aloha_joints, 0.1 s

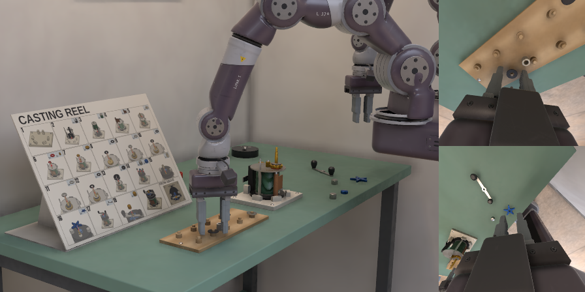R joints 11 9 25 125 1 22 33, 325 -240 1022, -1 0 -100, -71 -71 0, 23. L joints 42 43 31 84 0 22 -87, 360 456 877, -1 -1 -100, -71 -71 1, 38. Torso joints 792. Base. Camera -420 1584 1348, 55 -81 -21, -83 -56 1
[0.727, 0.750, 0.548, 1.465, -0.003, 0.386, -1.510, 0.41, 0.197, 0.151, 0.430, 2.190, 0.010, 0.378, 0.578, 0.24, 0.792, 0.000, 0.000, 0.000]

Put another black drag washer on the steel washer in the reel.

[0.728, 0.743, 0.555, 1.474, -0.001, 0.371, -1.514, 0.21, 0.197, 0.151, 0.430, 2.190, 0.009, 0.377, 0.578, 0.24, 0.792, 0.000, 0.000, 0.000]
